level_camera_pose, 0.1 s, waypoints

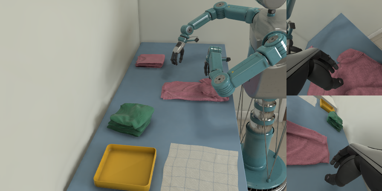R 202 835 1809, 0 100 -1, -72 0 -69, 30, tips 15 24 124, 21 69 125, 4 69 125. L 377 845 1622, 0 100 -1, 10 -1 -99, 27, tips 15 -26 125, 21 -67 125, 4 -68 125. Base. Camera 966, -2 52 86, 100 4 0
R550709702500600499428500431030t500500500i500500500m500500500 L594711655500600499510499401027t500500500i500500500m500500500 B500500500

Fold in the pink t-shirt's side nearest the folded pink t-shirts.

R551709702500600499428499431030 L599714670500600500514500401026 B501500500
